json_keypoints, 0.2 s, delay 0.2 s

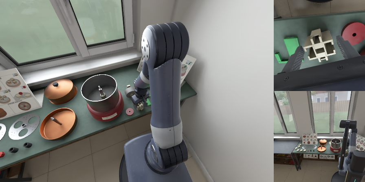R 390 19 44, 0 0 -100, -34 94 0, 76. Base. Camera 13 136 719, 59 -15 -79, -24 -97 0
{"arm": {"points": [389.6, 18.3, 163.6, 406.1, -26.2, 43.5, 373.7, 63.6, 43.7]}, "base": [0.0, 0.0, 0.000]}

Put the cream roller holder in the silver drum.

{"arm": {"points": [390.1, 18.1, 159.8, 406.4, -26.5, 39.7, 374.0, 63.3, 39.9]}}
